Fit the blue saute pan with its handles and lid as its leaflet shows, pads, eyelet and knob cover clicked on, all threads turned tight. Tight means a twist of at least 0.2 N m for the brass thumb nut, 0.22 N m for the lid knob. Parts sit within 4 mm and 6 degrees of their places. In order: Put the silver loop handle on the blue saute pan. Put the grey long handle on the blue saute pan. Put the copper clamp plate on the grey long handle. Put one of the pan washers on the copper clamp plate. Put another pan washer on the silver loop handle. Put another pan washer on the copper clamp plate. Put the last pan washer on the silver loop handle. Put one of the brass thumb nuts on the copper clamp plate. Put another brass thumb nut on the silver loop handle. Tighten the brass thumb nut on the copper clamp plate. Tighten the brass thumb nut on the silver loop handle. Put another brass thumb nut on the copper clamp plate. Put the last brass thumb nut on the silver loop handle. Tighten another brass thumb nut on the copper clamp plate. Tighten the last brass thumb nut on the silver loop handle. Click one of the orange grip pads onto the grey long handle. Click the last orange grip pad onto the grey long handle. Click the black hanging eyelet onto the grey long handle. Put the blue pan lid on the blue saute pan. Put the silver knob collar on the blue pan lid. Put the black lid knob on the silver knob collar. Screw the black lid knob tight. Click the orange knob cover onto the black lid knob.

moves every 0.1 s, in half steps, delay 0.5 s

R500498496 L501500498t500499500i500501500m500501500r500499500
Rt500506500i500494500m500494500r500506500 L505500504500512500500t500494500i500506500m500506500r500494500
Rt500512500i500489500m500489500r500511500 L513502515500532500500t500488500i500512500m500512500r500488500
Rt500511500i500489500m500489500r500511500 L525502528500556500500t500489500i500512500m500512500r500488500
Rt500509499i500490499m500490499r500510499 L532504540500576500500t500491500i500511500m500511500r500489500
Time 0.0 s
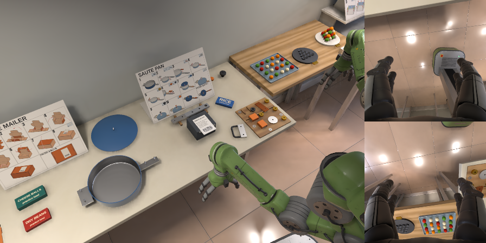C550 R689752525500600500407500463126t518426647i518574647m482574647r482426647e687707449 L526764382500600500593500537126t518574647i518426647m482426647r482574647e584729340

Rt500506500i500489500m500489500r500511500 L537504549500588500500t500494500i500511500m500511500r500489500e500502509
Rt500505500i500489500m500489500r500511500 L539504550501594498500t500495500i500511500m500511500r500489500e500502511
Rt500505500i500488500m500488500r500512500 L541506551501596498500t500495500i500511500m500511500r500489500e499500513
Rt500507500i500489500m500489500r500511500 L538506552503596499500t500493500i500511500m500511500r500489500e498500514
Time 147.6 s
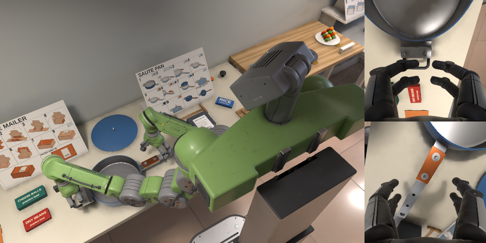C550 R456784442500600500413500549119t518433648i518569648m482569648r482431648e530733420 L374780383500600500550500414023t518520631i518481631m482481631r482519631e449734367

Lt501538516i500458516m500458516r500542516
Lt501545510i500453509m500454509r500546509
Lt500530503
Lt500518498i500484498m500484498r500516498
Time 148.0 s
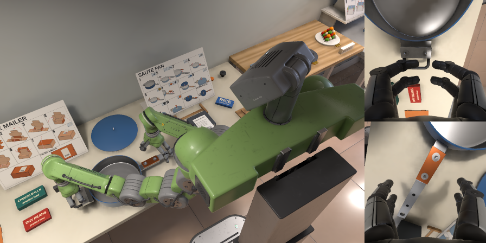C550 R456784442500600500413500549126t518426646i518574647m482574647r482426646e530733420 L374780383500600500550500414023t518520631i518481631m482481631r482519631e449734367

Lm500494499r500506499
hold
R506494501t500504500i500497500m500497500r500503500 Lt500495500i500502500m500503500r500497500
R516476507t500510500i500492500m500492500r500509500 Lt500487500i500508500m500510500r500490500
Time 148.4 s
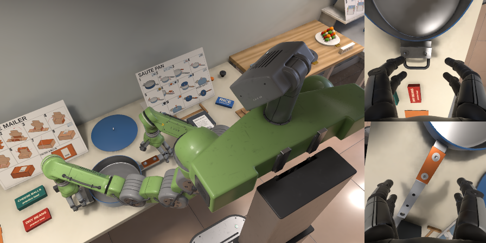C550 R456784442500600500413500549126t518426646i518574647m482574647r482426646e530733420 L374780383500600500550500414098t518556648i518442649m482442648r482558648e449734367

R532458516t500513500i500488500m500489500r500512500 Lt500487500i500511500m500512500r500488500
R564454534t500511500i500489500m500489500r500511500 Lt500491500i500511500m500511500r500489500
R593462552t500507500i500489500m500489500r500511500 Lt500495500i500510500m500511500r500489500
R612476562t500505500i500489500m500489500r500511500 Lt500496500i500510500m500511500r500489500
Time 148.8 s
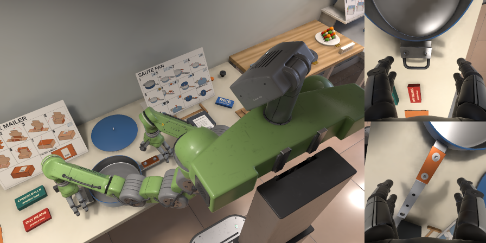C550 R456784442500600500413500549126t518426646i518574647m482574647r482426646e530733420 L374780383500600500550500414126t518574647i518427647m482426646r482574647e449734367

R619488567t500504500i500489500m500489500r500511500 Lt500496500i500510500m500511500r500489500
R623496569t500505500i500489500m500489500r500511500 Lt500494500i500510500m500511500r500489500
R623498569502502496500t500507500i500489500m500489500r500511500 Lt500493500i500510500m500511500r500489500
R623500569t500508500i500489500m500489500r500512500 Lt500492500i500511500m500511500r500489500
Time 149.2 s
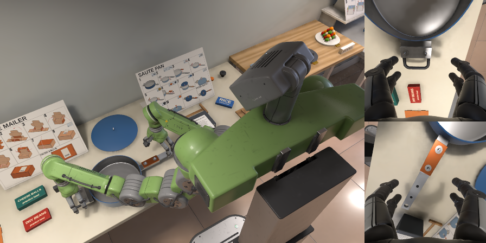C550 R463777446499600500413499549106t518439647i518562647m482563647r482438647e534735422 L374780383500600500550500414107t518560647i518438647m482438647r482562647e449734367

R623500567t500509500i500489500m500489500r500512500 Lt500492500i500511500m500512500r500488500
R623500567t500509500i500488500m500488500r500512500 Lt500492500i500511500m500512500r500488500
R625500564t500509500i500488500m500488500r500512500 Lt500492500i500512500m500512500r500488500
R628500561499502497500t500509500i500488500m500487500r500512500 Lt500492500i500512500m500512500r500488500
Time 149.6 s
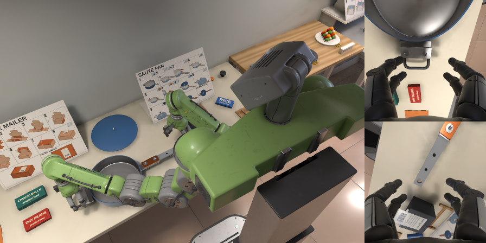C550 R487774459498600500413498549087t518445647i518549647m482549647r482451647e551740425 L375780383500600500550500414089t518554647i518449647m482451647r482549647e448734367

R631500555t500512500i500487500m500487500r500513500 Lt500489500i500513500m500513500r500487500
R634500548t500512500i500488500m500488500r500511500 Lt500488500i500513500m500511500r500489500
R635500542t500512500i500494500m500494500r500506500 Lt500487500i500506500m500506500r500494500
R637500536t500512500i500496500m500496500r500504500 Lt500487499i500506499m500504499r500496499
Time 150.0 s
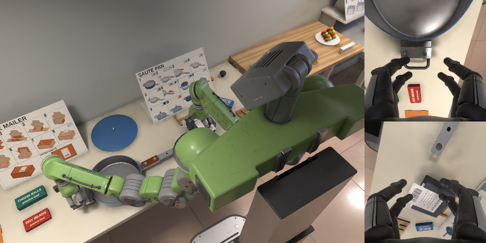C550 R512774473498600500413499550064t518456647i518536647m482536647r482465647e566740425 L375780383500600500550500414066t518544647i518462647m482465647r482535647e448734367

R639502531t500502500i500495499m500495499r500505499 Lt500498499i500505499m500504499r500496499
R639502526501502498500t500504499i500490497m500490497r500509497 Lt500496498i500511497m500509497r500491497
R641500522t500504500i500499500m500499500r500500499 Lt500495500i500501500m500500501r500500501
R641500522t500504499i500498499m500498499r500502499 Lt500496500i500502499m500502499r500498499
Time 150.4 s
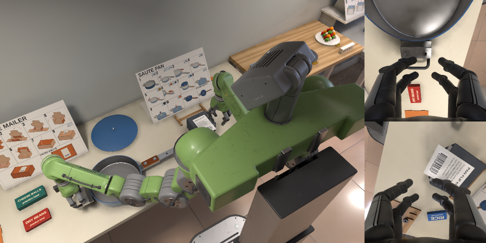C550 R538774485499600500414499551036t518470647i518521647m482521647r482479647e577740424 L375780383500600500550500414039t518532647i518477647m482479647r482521647e448734367

R641500522t500501500i500505501m500504501r500495501 Lt500495499i500505498m500505498r500495498
R641502522t500501500r500497501 Lt500499501i500498501m500497501r500503501
R640502520i500503501m500503501 Lt500499501
R640508520 Lr500506502
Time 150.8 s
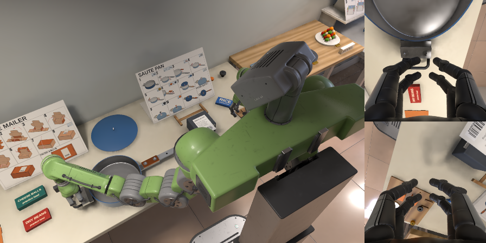C550 R566774492498600500414499551021t518478647i518515646m482515646r482486646e586739422 L375780383500600500550500414023t518523646i518484646m482485646r482515646e448734367

R637518521502502496500 Lm500498500
R625536520 Lr500501500
R603552515 Li500499500
R566560509
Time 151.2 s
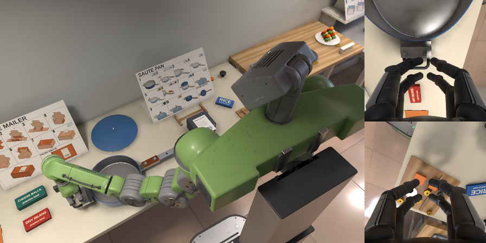C550 R595774496498600500414499551018t518482646i518516646m482515646r482484646e592737424 L375780383500600500550500414013t518517646i518488645m482489645r482511645e448734367

R531554503501502498500
R509532500
R503510497
hold
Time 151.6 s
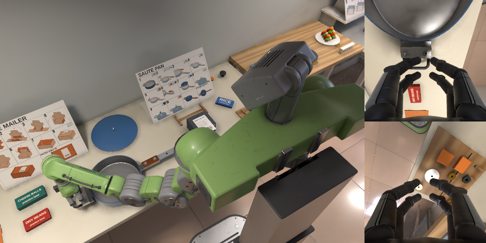C550 R622778500499600500415499552018t518483646i518517647m482516647r482483646e600738430 L375780383500600500550500414018t518517647i518484647m482483646r482517647e448734367

R503500499
hold
L503498499
hold
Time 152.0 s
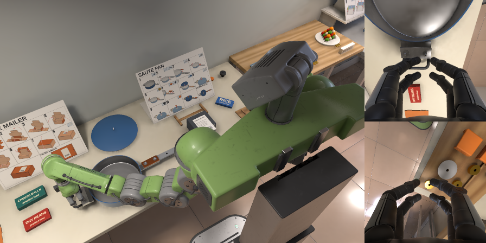C550 R631789502499600500415500553018t518483646i518517647m482516647r482483646e603742432 L375780383500600500550500414018t518517647i518483647m482483646r482517647e448734367

R501500498
hold
hold
hold
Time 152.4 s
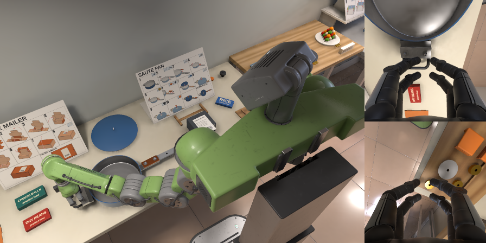C550 R631789502500600500415500553018t518483646i518517647m482516647r482483646e603743432 L375780383500600500550500414018t518517647i518483647m482483646r482517647e448734367

hold
hold
R499500497 L501498498
hold
R501500498
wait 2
R498514510500496500500
R496526518500492500500
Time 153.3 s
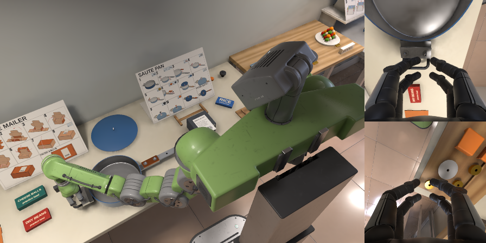C550 R631789502500600500415500553018t518483646i518517647m482516647r482483646e603743431 L375780383500600500550500414018t518517647i518483647m482483646r482517647e448734367

R496534518
R498536510
R500536504500498500500
R501530498
R501516498
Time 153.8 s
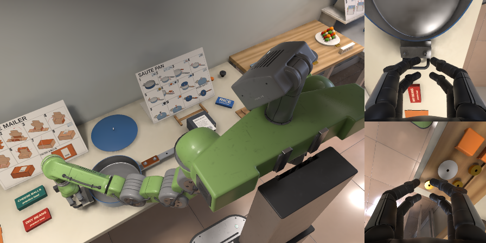C550 R630790502500600500414500552018t518483646i518517647m482516647r482483646e603743432 L375780383500600500550500414018t518517647i518483647m482483646r482517647e448734367

hold
hold
R501500498t500502500i500497500m500497500r500502500
Rt500504500i500495500m500495500r500504500
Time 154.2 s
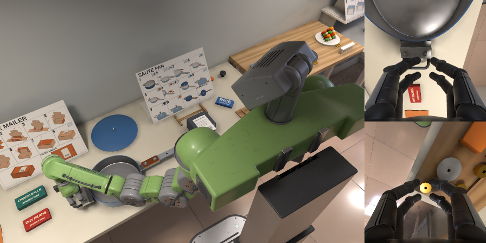C550 R630798505500600499413500549018t518483646i518517647m482516647r482483646e603745434 L375780383500600500550500414018t518517647i518483647m482483646r482517647e448734367

Rt500504500i500495500m500494500
Rt500504500i500495500m500494500r500504500
Rt500504500i500495500m500494500r500504500
Rt500504501i500494500m500494500r500504501
Rt500504500i500494499m500495499r500504500
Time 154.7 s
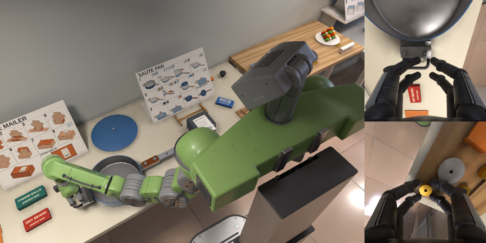C550 R629800505500600500413500549017t518483646i518517647m482516647r482484646e603746433 L375780383500600500550500414018t518517647i518483647m482483646r482517647e448734367

Ri500497500m500496500r500505500
Rt500501499i500498499m500498499
Rt500505498i500492497m500493497r500507497
Rt500509496i500486493m500487493r500512494
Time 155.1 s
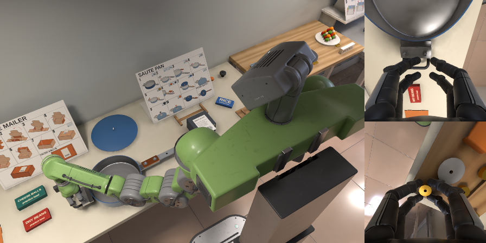C550 R629800505500600500413500549006t518488646i518511647m482509647r482488646e603746433 L375780383500600500550500414018t518517647i518483647m482483646r482517647e448734367

Rt500512494i500483491m500483491r500516491
hold
R503490499
R503482499t500510496
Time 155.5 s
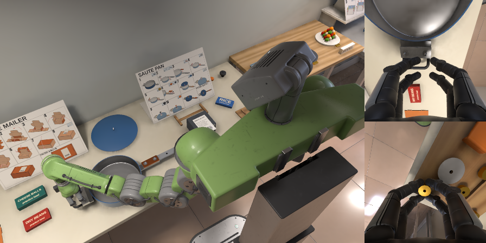C550 R629800505500600500413500549002t518490647i518508647m482506647r482491647e603746433 L375780383500600500550500414018t518517647i518483647m482483646r482517647e448734367

R501474498
R501468498
R502466501
R503468499
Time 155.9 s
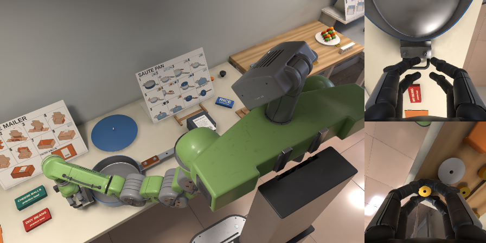C550 R629800505500600500413500549000t519493645i518504645m482505646r482494646e603746433 L375780383500600500550500414018t518517647i518483647m482483646r482517647e448734367

R501480498r500515493
hold
hold
hold
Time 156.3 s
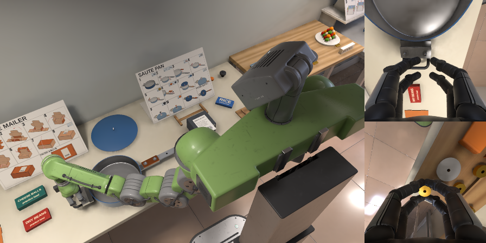C550 R629795505500600500413500549000t519493646i518505645m482505646r482494646e603744434 L375780383500600500550500414018t518517647i518483647m482483646r482517647e448734367

L516490507500520500500
L533482519500544500500
L556480536500568500500
L577486549500584500500
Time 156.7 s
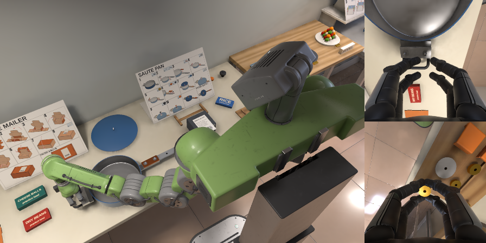C550 R629791505500600500413500549000t519493646i518505645m482504646r482493646e603743434 L375780383500600500550500414018t518517647i518483647m482483646r482517647e448734367

L592492558501594498500
L596494560501596498500
L597498562499596497500
L597500562499596497500
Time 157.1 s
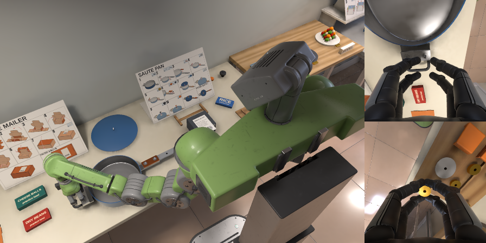C550 R629791505500600500413500549000t519493646i518505645m482504646r482493646e603743434 L378778385500600500537500407018t518517647i518483647m482483646r482517647e451734368

L599502563499598497500
L599500563501598498500
L599500563501596498500
L600500566501596498500
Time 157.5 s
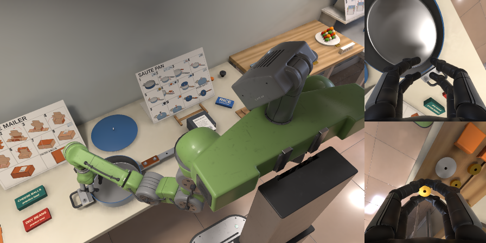C550 R630791505500600500413500549000t519493646i518505645m482504646r482493646e603743434 L395776396499600500474500404018t518517647i518483647m482483646r482517647e464737370

L598502565501596498500
L599500563501596498500
L597500562499596497500
Re500502500 L597500562501596498500e532474501
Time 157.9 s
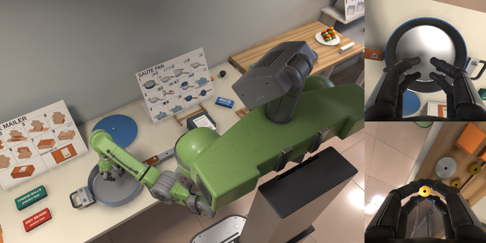C550 R630791505500600500413500549000t519493646i518505645m482504646r482493646e603743434 L416776410499600500417499444018t518517647i518483647m482483646r482517647e478737371

L597500562501596498500
L600500561501596498500
L598502560501596498500
L599500559501596498500
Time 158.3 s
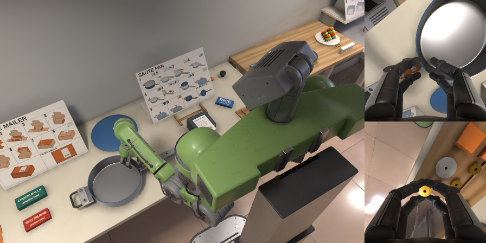C550 R630791505500600500413500549000t519493646i518505645m482504646r482493646e603743434 L436776423499600500400499510018t518517647i518483647m482483646r482517647e489736371

L599498559503596499500
L601500558501596498500
L602500556501596498500
L601498553501596498500
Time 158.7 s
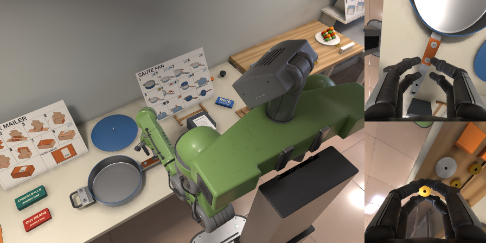C550 R630791505500600499413500549000t519493646i518505645m482504646r482493646e603743434 L457776437499600499431500572018t518517647i518483647m482483646r482517647e495731372

L602498551503596497500
L603498549503596497500
L606498547501594498500
L606498547501594498500
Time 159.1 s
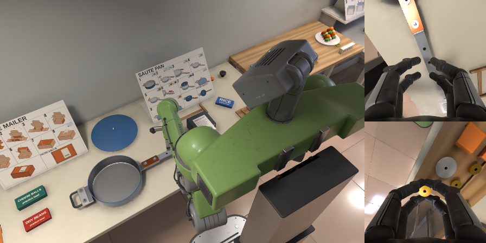C550 R630791505500600499413500549000t519493646i518505645m482504646r482493646e603743434 L478776449499600499494501600018t518517647i518483647m482483646r482517647e498729377

L606498547501596498500
L604498546503596499500
L605500544503596497500
L602502542502596496500
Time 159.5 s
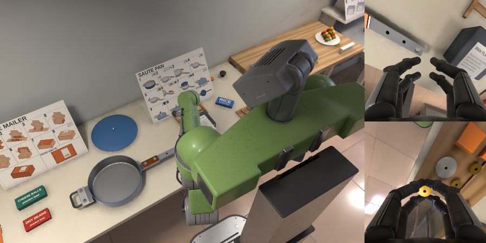C550 R630791505500600500413500549000t519493646i518505645m482504646r482493646e603743434 L500776460499600499560501580018t518517647i518483647m482483646r482517647e503726384

L596506540501594498500
L584512537501588498500
L560518527503570497500
L535520515503550497500
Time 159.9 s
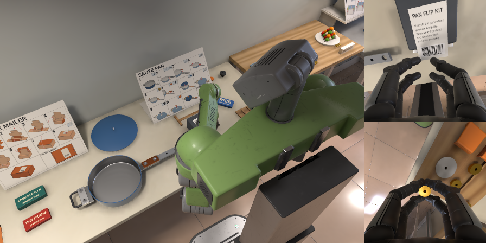C550 R630791505500600500413500549000t519493646i518505645m482504646r482493646e603743434 L522776470499600499597501523018t518517647i518483647m482483646r482517647e511721395

L514514504503528499500
L502502501
hold
hold
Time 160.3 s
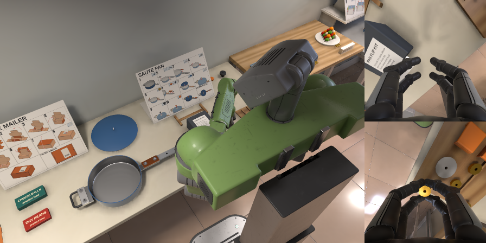C550 R630791505500600500413500549000t519493646i518505645m482504646r482493646e603743434 L543778479499600499590501457018t518517647i518483647m482483646r482517647e520716406

hold
hold
L497500497
hold
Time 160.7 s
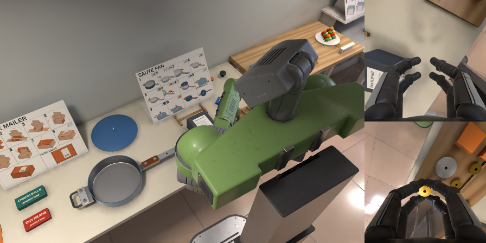C550 R630791505500600500413500549000t519493646i518505645m482504646r482493646e603743434 L548781481499600500577501436018t518517647i518483647m482483646r482517647e523716408

hold
L497498497
hold
hold
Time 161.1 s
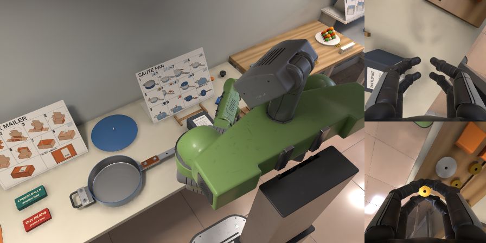C550 R630791505500600499413500549000t519493646i518505645m482504646r482493646e603743434 L548781481499600500577501436018t518517647i518483647m482483646r482517647e523716408

B500498500
B501493500
B503485500
B505477500
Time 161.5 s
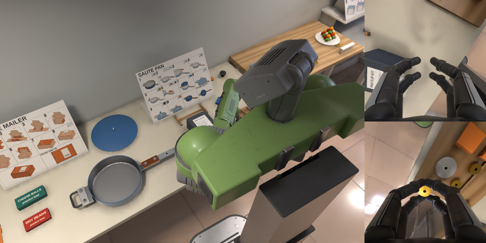C550 R630791505500600500413500549000t519493646i518505645m482504646r482493646e603743434 L547781481499600500577501436018t518517647i518483647m482483646r482517647e523716408

B506470500
B507463501
B509456501
B510451500
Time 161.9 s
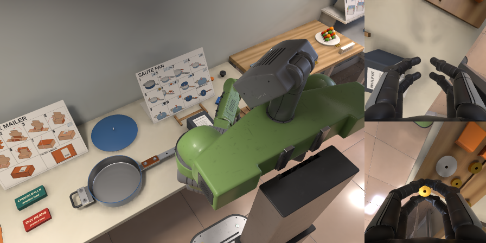C550 R631791506500600500413500549000t519493646i518505645m482504646r482493646e604743435 L548781482500600500577501436018t518517647i518483647m482483646r482517647e523716408

R501498498 B510448500
B511445501
B511443501
B511442500
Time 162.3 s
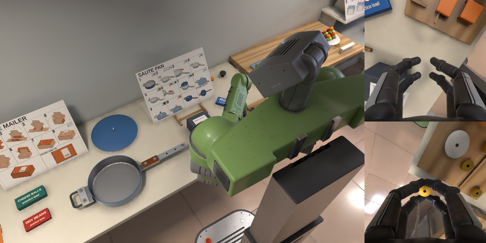C550 R641791515500600500413500549000t519493646i518505645m482504646r482493646e614743443 L559781491499600500577501437018t518517647i518483647m482483646r482517647e533716416

B511443500
B511444500
B511447501
B510452501
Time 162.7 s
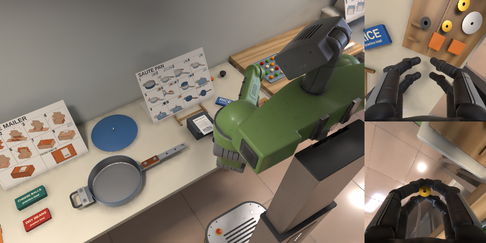C550 R659791530500600500413500549000t519493646i518505645m482504646r482493646e631743457 L577781505499600500577501437018t518517647i518483647m482483646r482517647e550716430

B509457500
L496498494501500498500 B507462500
L498496495 B506468500
B505476500
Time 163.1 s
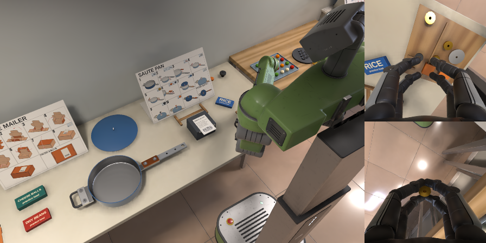C550 R678791546500600499413500549000t519493646i518505645m482504646r482493646e649743472 L595781521499600500577501437018t518517647i518483647m482483646r482517647e569716446

B503484500
B501492500
hold
hold
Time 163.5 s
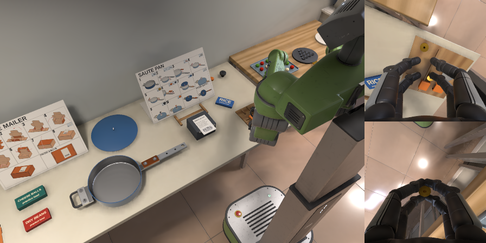C550 R691791557500600499413500548000t519493646i518505645m482504646r482493646e664743485 L609782533500600500578500437018t518517647i518483647m482483646r482517647e583716457

hold
hold
hold
L499518502
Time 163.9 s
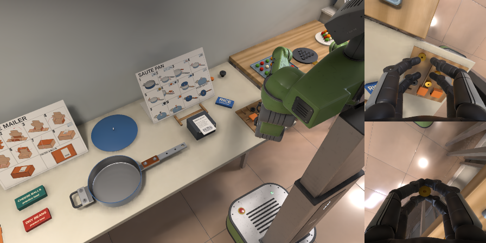C550 R696791561500600499413500548000t519493646i518505645m482504646r482493646e670743489 L614781537500600500577500437018t518517647i518483647m482483646r482517647e589716462

L494538504500502500500
L489550506
L490550507500502500500
L494548504500502500500
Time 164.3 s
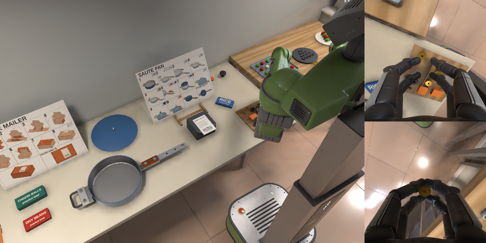C550 R696791560500600500413500548000t519493646i518505645m482504646r482493646e670743490 L613781536500600500577500437018t518517647i518483647m482483646r482517647e589716462

L497542501
L499536497
L501530498
L499518497
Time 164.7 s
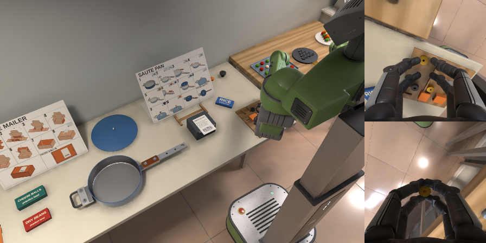C550 R696791561500600500413500548000t519493646i518505645m482504646r482493646e670743490 L612789538500600500577500436018t518517647i518483647m482483646r482517647e589718464

hold
hold
Lt500497500i500503500m500502500r500497500
Lt500495500i500505500m500504500r500494500
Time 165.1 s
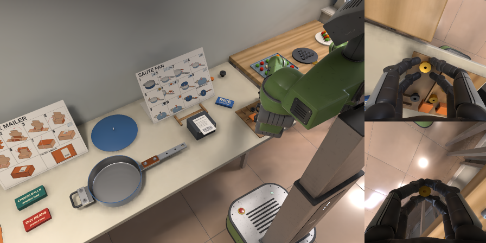C550 R696791561500600499413500548000t519493646i518505645m482504646r482493646e670743490 L612798538500600499576500436018t518517647i518483647m482483646r482517647e589721466

Lt500495500i500505500m500504500
Lt500495500i500505500m500504500r500494500
Lt500495500i500505500m500504500r500494500
Lt500495500i500505500m500504500r500494500
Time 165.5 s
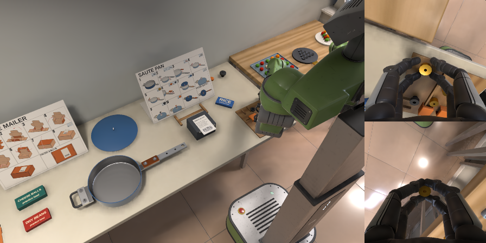C550 R696791561500600500413500548000t519493646i518505645m482504646r482493646e670743490 L612800538500600499576500435018t518517647i518483647m482483646r482517647e589722466

Lt500495500i500505500m500505500r500494499
Lt500496500i500505500m500505500
Lm500505500
Lt500496498i500505498m500504498r500495498
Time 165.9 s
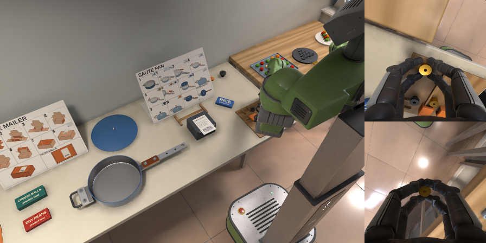C550 R696791561500600499413500548000t519493646i518505645m482504646r482493646e670743490 L612800538500600499576500435006t518511647i518489647m482488646r482511647e589722466

Lt500491496i500512494m500510495r500488495
Lt500487494i500518491m500516492r500482492
Lt500487494i500518491m500517492r500482491
L499490497t500491495i500514493m500513494r500487493
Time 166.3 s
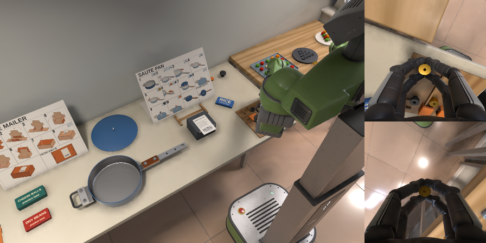C550 R696791561500600500413500548000t519493646i518505645m482504646r482493646e670743490 L612800539500600500576500435000t518506647i518492647m482492647r482506647e589722466

L500480496t499494497i500509496m500508497r500492496
L499472497i500510496m500508496r500491496
L499468497
L499464497t499495498i500508497m500507497r500493497
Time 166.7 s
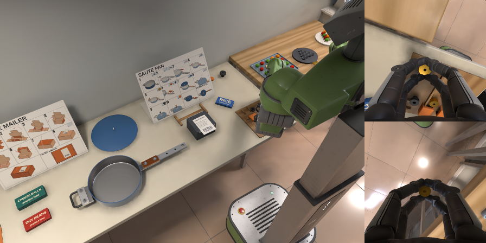C550 R696791561500600499413500548000t519493646i518505645m482504646r482493646e670743490 L612800538500600499576500435000t519503646i518496646m482496645r482502646e589722466

L501468498i500507497m500506498
L499480497t500496498i500506497m500505498r500494497
Lt500497498i500505497m500504498r500496498
L500498496
